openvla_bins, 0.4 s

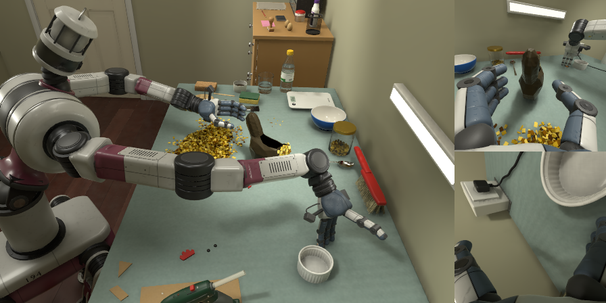R 330 241 875, 44 89 -10, -40 29 87, 126, tips 0 -102 125, 23 101 129, 0 101 130, -23 100 130. L 31 -118 1225, 89 36 -30, -45 53 -71, 77, tips 0 48 145, 23 -47 147, 0 -47 147, -23 -47 147. Camera 791, 1 -80 -60

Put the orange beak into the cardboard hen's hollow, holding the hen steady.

111 114 161 153 89 126 255 128 128 128 128 125 131 128 129 127 128 129 127 128 128 128 128 128 128 157 128 128 128 128 128 128 128 128 128 128 128 128
